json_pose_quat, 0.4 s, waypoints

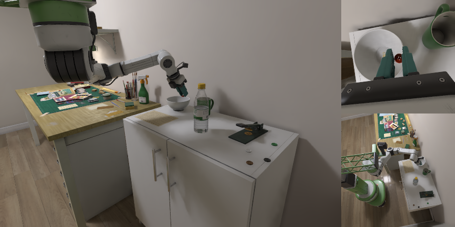R 906 146 113, 54 4 -84, 8 -100 0, 20. Camera 208 -642 370, 57 75 -34, 79 -62 -4
{"arm": {"position": [0.906, 0.146, 0.113], "rotation": [0.010, -0.958, -0.041, -0.283], "gripper": 0.020}}

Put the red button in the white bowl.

{"arm": {"position": [0.926, 0.192, 0.061], "rotation": [0.034, -0.960, -0.130, -0.247], "gripper": 0.000}}
